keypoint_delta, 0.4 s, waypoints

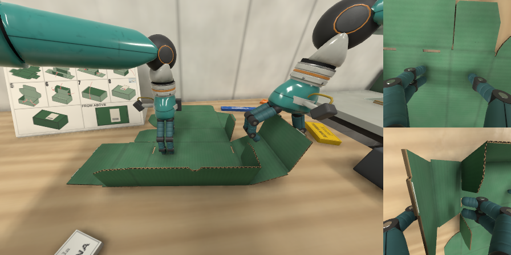R 184 203 254, -23 97 0, -97 -23 -1, 50, tips 0 -35 130, 12 32 131, -12 32 130. L -69 252 319, 0 100 -1, -1 1 100, 80, tips 0 49 145, 12 -48 146, -12 -48 146. Base. Head 0 33. Camera 270, 0 54 84, 100 0 0

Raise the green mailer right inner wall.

R442461500495500499504501499t500505500i500500501m500500501 L499519496500499488499501516t500497501i500505501m500498501 B500500500
